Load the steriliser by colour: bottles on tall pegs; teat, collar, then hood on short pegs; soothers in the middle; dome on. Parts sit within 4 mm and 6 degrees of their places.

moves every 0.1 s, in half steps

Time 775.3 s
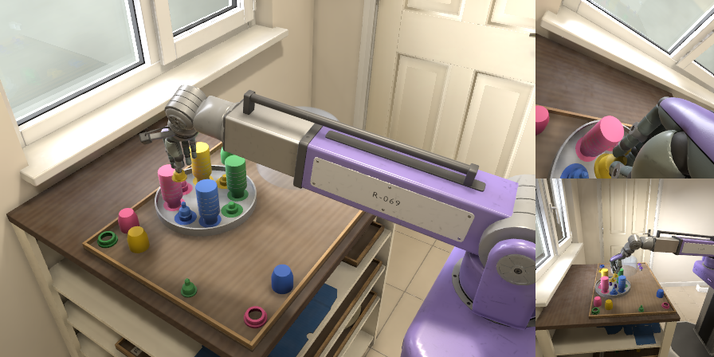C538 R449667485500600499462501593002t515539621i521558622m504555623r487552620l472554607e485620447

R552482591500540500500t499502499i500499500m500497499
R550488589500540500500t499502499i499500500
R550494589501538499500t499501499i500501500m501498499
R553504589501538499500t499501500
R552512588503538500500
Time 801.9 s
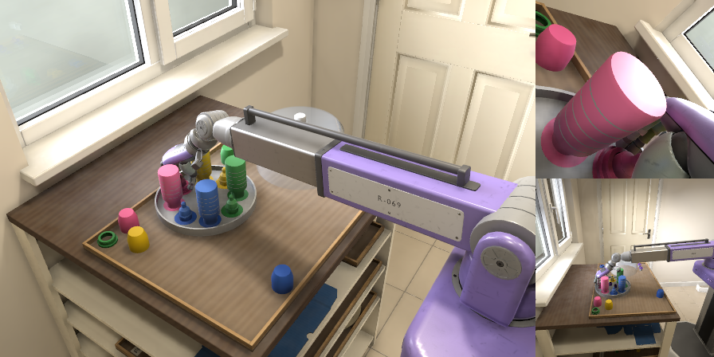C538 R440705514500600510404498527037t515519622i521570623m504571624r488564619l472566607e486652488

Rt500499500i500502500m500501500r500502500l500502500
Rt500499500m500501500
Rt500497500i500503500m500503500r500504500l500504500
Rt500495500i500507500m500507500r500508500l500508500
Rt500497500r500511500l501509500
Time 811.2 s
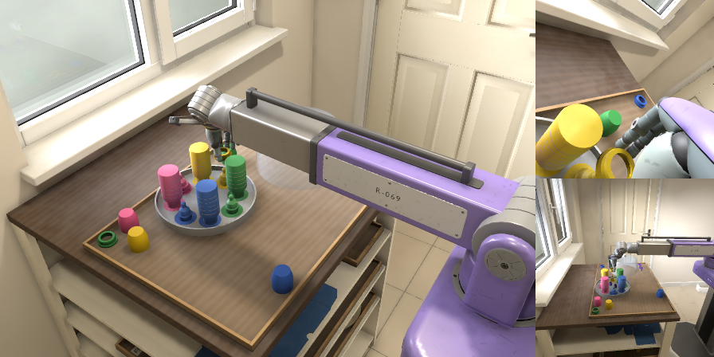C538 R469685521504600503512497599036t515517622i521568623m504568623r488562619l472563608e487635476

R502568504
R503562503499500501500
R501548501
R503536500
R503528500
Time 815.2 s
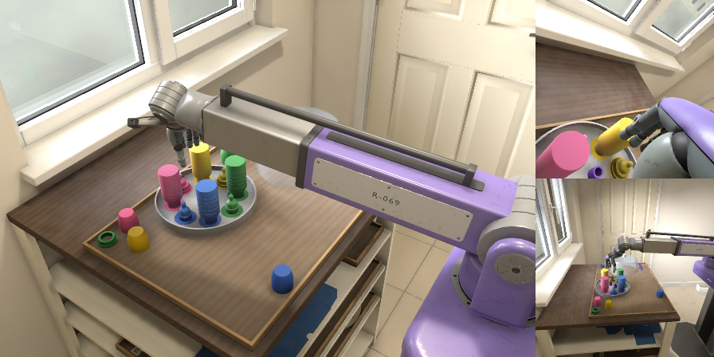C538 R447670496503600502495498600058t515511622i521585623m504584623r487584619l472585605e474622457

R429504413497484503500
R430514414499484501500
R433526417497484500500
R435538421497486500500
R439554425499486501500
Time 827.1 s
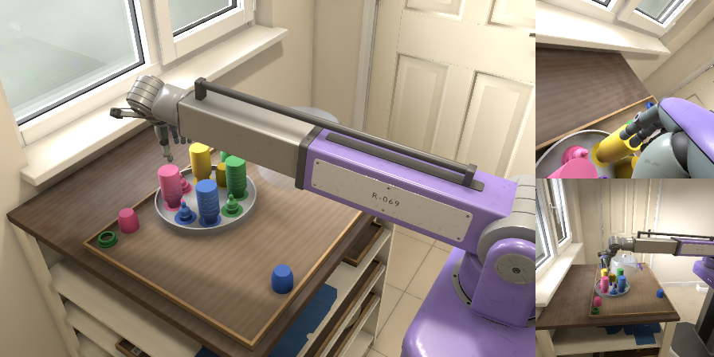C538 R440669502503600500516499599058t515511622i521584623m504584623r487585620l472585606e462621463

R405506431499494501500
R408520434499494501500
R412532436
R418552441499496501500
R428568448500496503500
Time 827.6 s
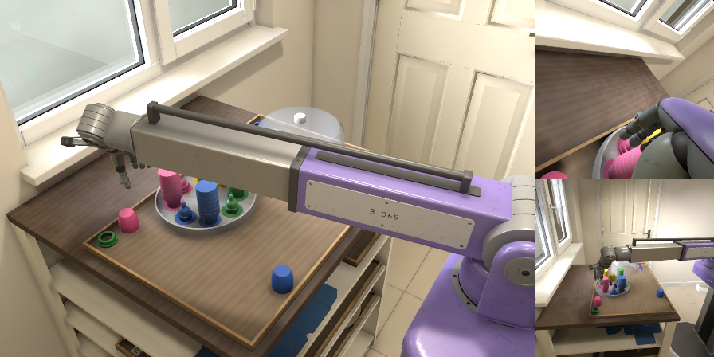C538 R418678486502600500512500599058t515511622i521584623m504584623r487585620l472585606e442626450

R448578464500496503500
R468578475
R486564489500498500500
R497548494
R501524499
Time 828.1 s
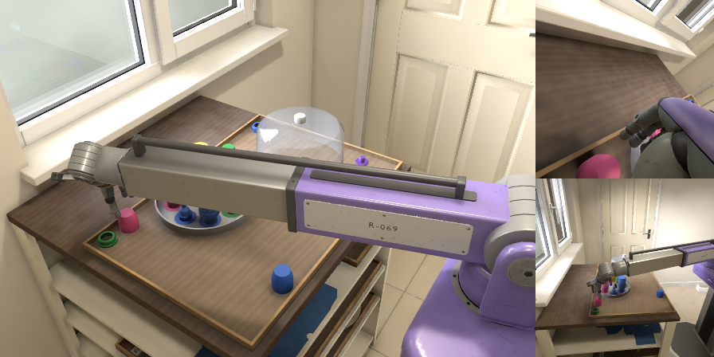C538 R411694482502600501511499599058t515511622i521584623m504584623r487585620l472585606e435642445

R503506500
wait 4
R504496501
hold
hold
R504498501
hold
hold
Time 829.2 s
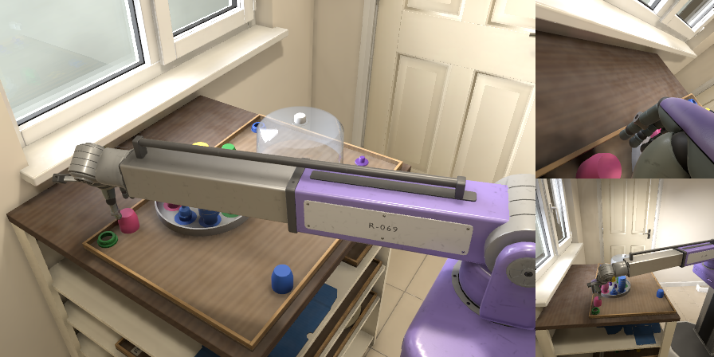C538 R411694482502600500511499599058t515511622i521584623m504584623r487585620l472585606e435643445

R503510500
R503522500499500501500
R503534500
R501538501
R501534501
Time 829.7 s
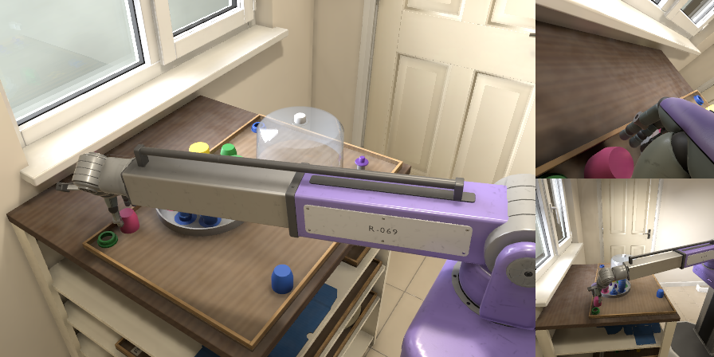C538 R411702482502600500511500599058t515511622i521584623m504584623r487585620l472585606e435648445

R503526500
R504520501
R503516500
R501510501
R503506500
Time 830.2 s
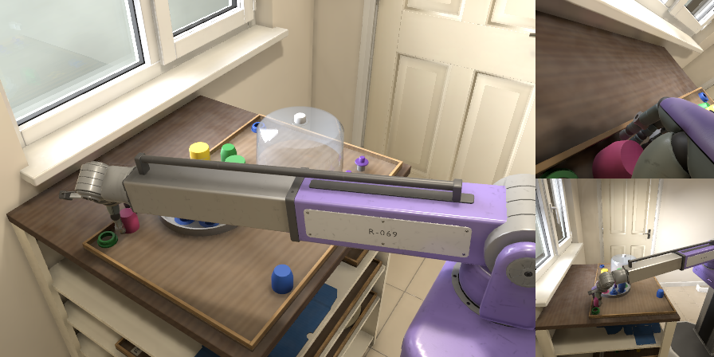C538 R411706482502600500511500599058t515511622i521584623m504584623r487585620l472585606e435653445

hold
hold
Rt500503500i500498500m500498500r500498500l500498500
Rt500506500i500495500m500495500r500495500l500495501
Rl500497501
Rt500503500i500495500m500495500r500495500l500495501
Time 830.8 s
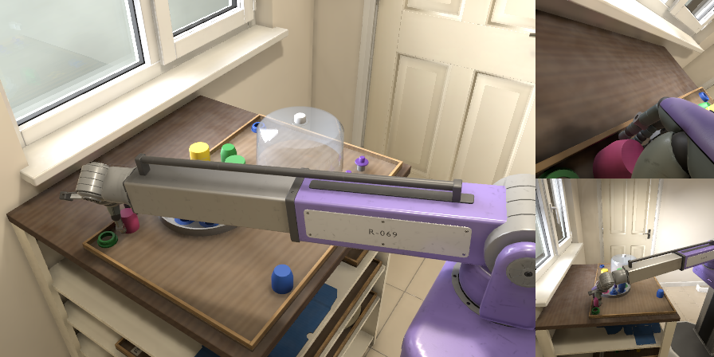C538 R411707482502600500511500599050t515515622i521580623m504580623r487581620l472582606e435653445

Ri500495500m500495500r500495500l501500500
Rt500501500l501498500
Rt500502500m500497500r500497500l500497501
Rl500497501
Rt500499500m499500500
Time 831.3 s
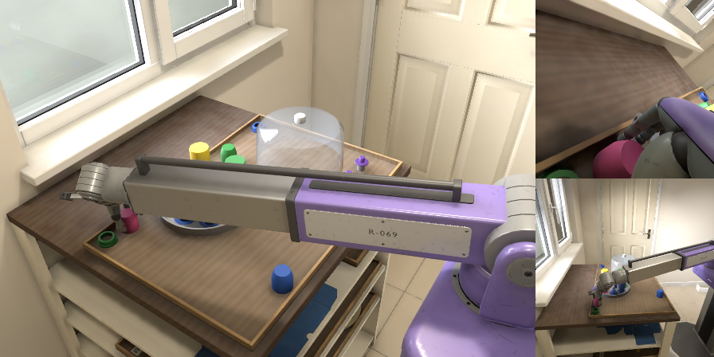C538 R411707482502600500511500599044t515517622i521576623m504576623r487576620l472578607e435653445

Rt500504499i500497500m500499500r500496500l500496501
Rt501509498i499494499m500498499r500495500l500495500
Rt501512497i499493499m500497499
Rt501510498l500498500
R503496500t501511498i500492499m500495499r500497500l500498500
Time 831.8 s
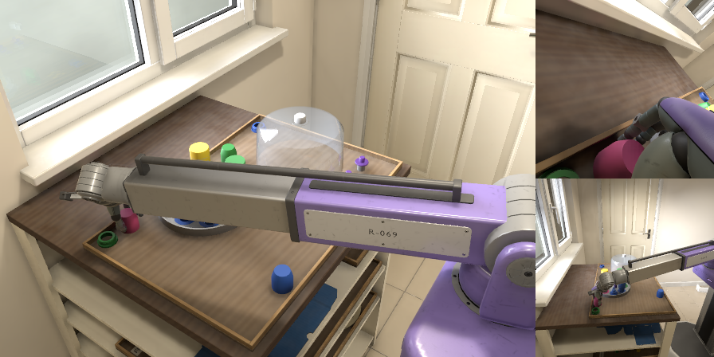C538 R411707482502600500511500599041t515519622i521575623m504575622r487571620l472572607e435653445

R503494500
R503486500t500511498
R501474501t500510498
R501454501i500493500m500496500
R503436503500498500500t500508499i500494500
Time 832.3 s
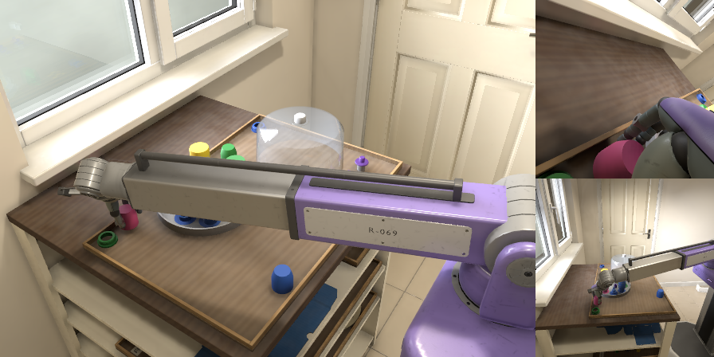C538 R411702482502600500510500599041t515519622i521574623m504575623r488568620l472571608e435649445

R507414504500494500500m500497500
R513396510500490500500t500506499i500496499
R522392521500480500500t500504499m500498499
R530398532500470500500t500503500i500498500
R536420537500464500500t500502500m500499500
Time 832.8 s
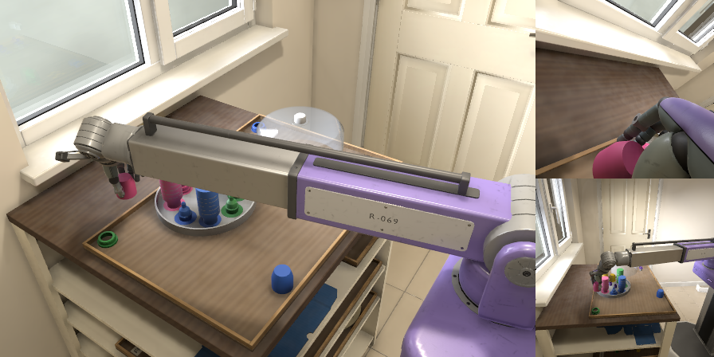C538 R415679485502600500498500600042t515517622i522574623m504574623r488568620l472571608e442629448

R538438539500462500500t501505500
R538458542500460500500t501504500
R539470543500460500500t501503500
R541482542500460500500t500502499
R539486540500460503500i499498499
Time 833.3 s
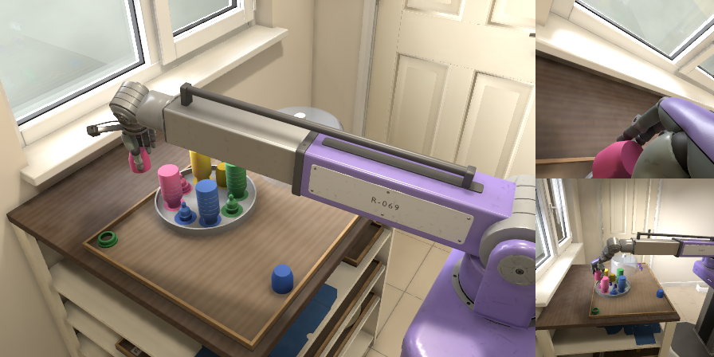C538 R423670495502600501465500594042t515517622i522574623m504575623r488568620l472571608e458621459

R539492540500460503500t500502499
R539496540500460500500t500502500i500499500
R541502542500460500500t500504500i500498500
R539506540500460500500t500508499i500496500m500498499
R539510540500460500500
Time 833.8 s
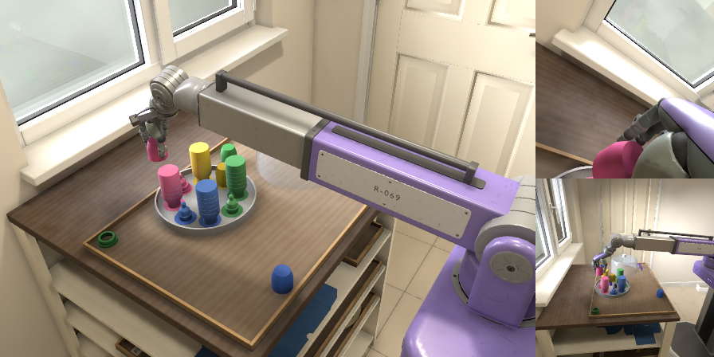C538 R432670505502600501436500576042t515517622i521574623m504575623r488568620l472571608e473621471

R539512540500460500500t500506499m500497499r500499500l500498500
R536514537499462501500t500505500
R532514533500468503500t500504500
R523512525500476500500t500503500i500497500
R517508517500482500500m501498500
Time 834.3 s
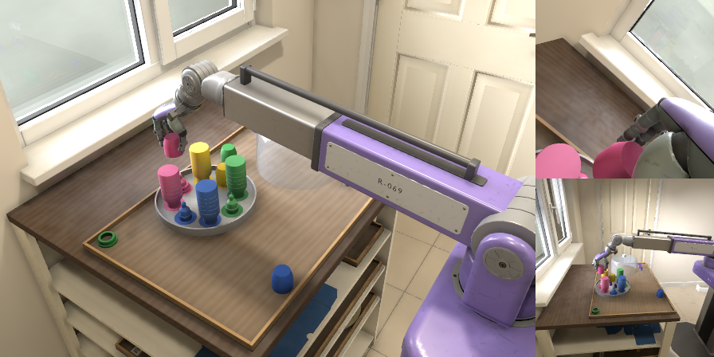C538 R439673513501600501416500555042t515517622i521573623m504574623r488567620l472569608e484624484

R510504510t500503499i500498500
hold
hold
Rm500499500
Rt501503500
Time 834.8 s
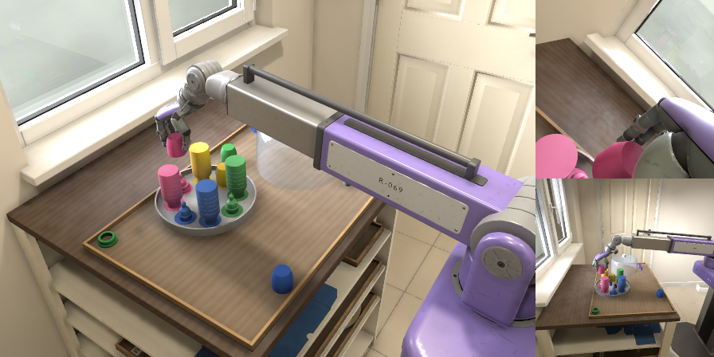C538 R440674515501600501414500551042t514517622i521573623m504574623r488567620l472569608e485625486

hold
hold
R503498497
hold
hold
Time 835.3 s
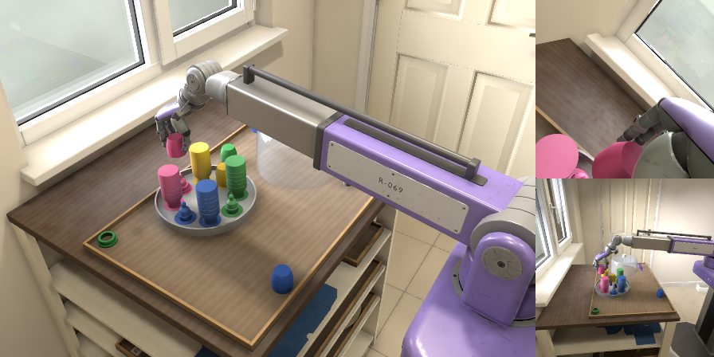C538 R440674514501600501414500551042t515516622i521573623m504574623r488567620l472569608e485625486

hold
R503512500
R503530500
R500552500
R500562500
R501572499500498500500
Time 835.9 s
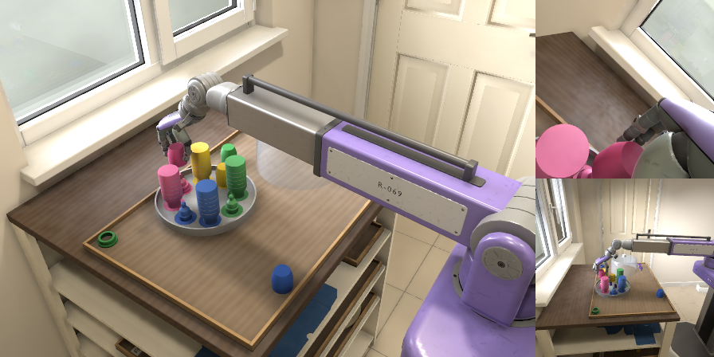C538 R440683514501600501414500551042t515516622i521573623m504574623r488567620l472569608e485633486

R503570500
R501562501
R501548501
R501534499
R503526497
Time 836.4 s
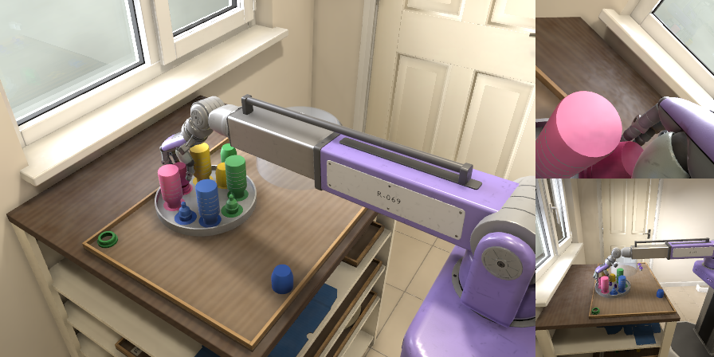C538 R440697515501600501414500550042t515516622i521573623m504574623r488567620l472569608e485645487

R503520500
R501514501
R501510501
R501506499t500502500i500499500
Rt500501500m500499500
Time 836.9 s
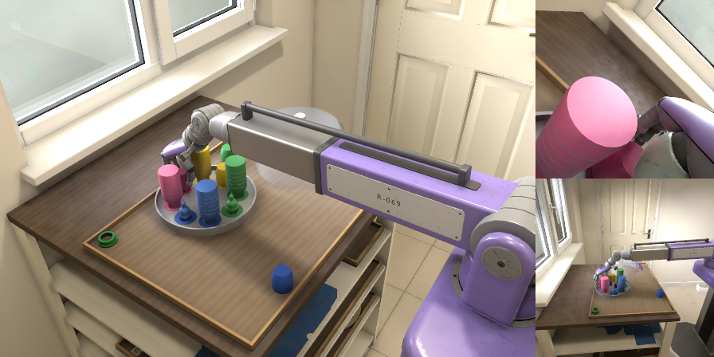C538 R440701515501600501414500550042t515516622i521573623m504574623r488567620l472569608e485648487

R501500499t500499500i500501500m500501500
Rr500501500l500501500
Rt500499500i500501500m500502500r500502500l500502500
R503498500t500499500i500502500
Rt500497500i500503500m500503500r500504500l500504500
Rt500494500i500508500m500507500r500509500l500508499
Rt500496500i500508500r500512500l501509499
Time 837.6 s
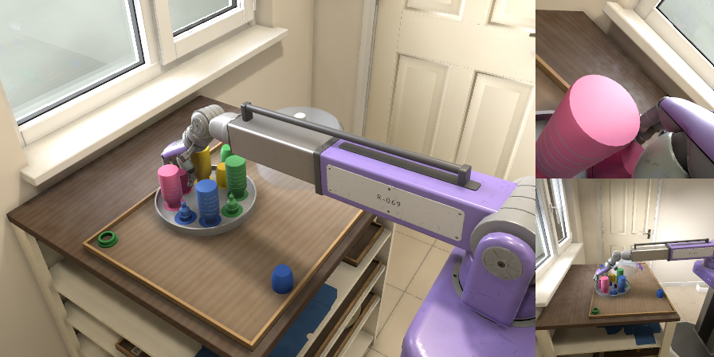C538 R440702515501600501414500550050t515513622i521578623m504578623r487572620l472574607e484649487

Rt500499500i500505500r500511500l501509499
R503494500l501505499
R503484500t500502500l500504499
R503468500l499503499
R501446499l499502500
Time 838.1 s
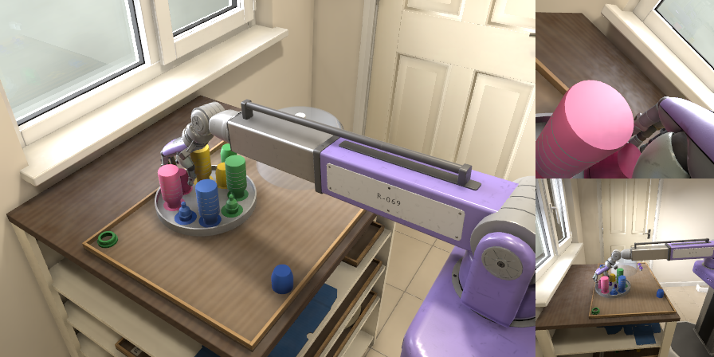C538 R440699515501600501414500550055t515512622i521583623m504583623r487583620l473583606e485646487

R500424497t500503500i500502500m500498500r500498500l500503499
R496402490500504500500i500499500m500497500l500501500
R487392479500510500500r500498500l500497501
R472402457500522500500i500499500
R458422437500530503500i500499500
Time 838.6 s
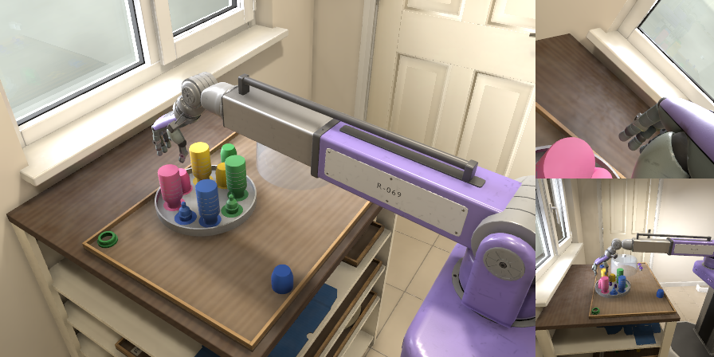C538 R437677511501600501417500556051t515515622i521582623m504580623r487581620l472583606e481628482

R447458422500538503500
R442486416499540504500
R439518414499542504500
R439536414499542504500
R442552416500540503500
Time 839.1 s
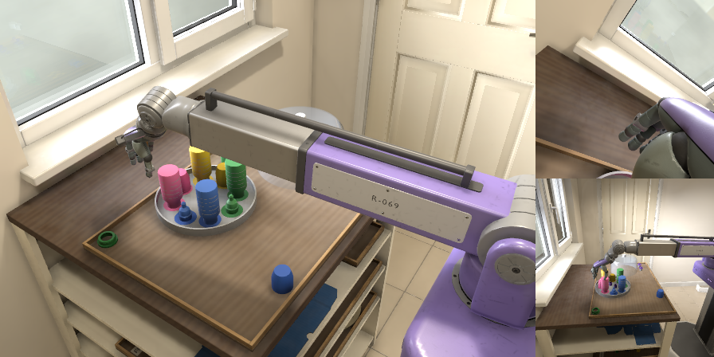C538 R423676491498600501441499580050t515515622i521582623m504580623r487581620l472582606e465627458

R444562419500538503500
R449574426500536503500t500503499i500502500m500499499
R453580430500534503500t500499500i500503500m500500499
R459580442500528503500t500499500i500499500
R468572453499524501500i500499499m500501500
